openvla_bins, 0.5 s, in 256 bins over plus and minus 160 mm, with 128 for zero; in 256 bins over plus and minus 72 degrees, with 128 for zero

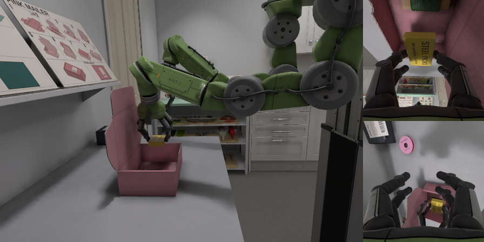R -103 -73 989, -30 93 23, 95 31 0, 53, tips 19 -35 146, 18 35 147, -18 34 147, -18 -34 147. L -94 50 838, 7 79 60, -100 3 8, 47, tips 19 25 150, 18 -38 151, -18 -42 147, -18 42 147. Base. Camera 1215, -4 -98 -22

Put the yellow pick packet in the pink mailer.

128 128 128 128 128 128 109 128 128 128 128 128 128 128 128 128 128 128 128 130 162 135 128 128 128 66 128 128 128 128 128 128 128 128 128 128 128 128 128 128 128
